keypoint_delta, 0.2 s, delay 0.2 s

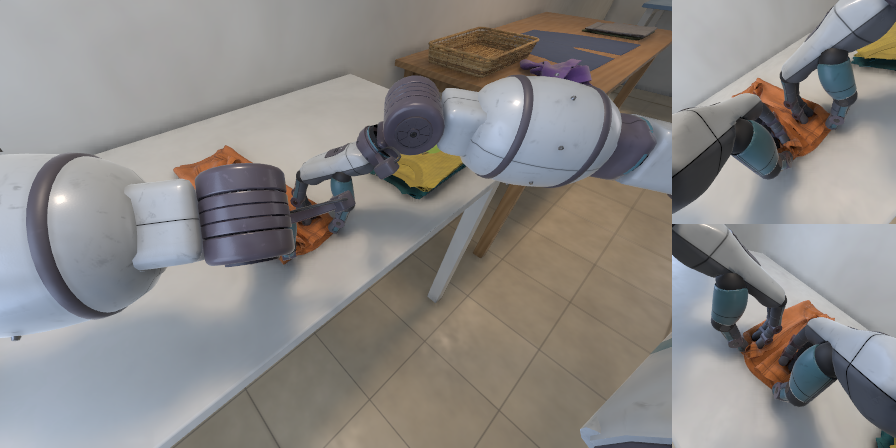R -29 398 398, -10 99 -11, -91 -5 41, 33, tips 22 31 153, 30 85 155, 6 85 154. L -91 398 332, 10 99 11, 43 6 -90, 14, tips 23 -44 150, 30 -77 152, 6 -81 153. Base. Head -30 46. Camera 1221, 0 72 70, 100 0 0

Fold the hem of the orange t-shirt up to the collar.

R501504501504500498496500502t499500500i500499500m499502501 L500504501503500493496500508t499508503i500497502m500501501 B500500500
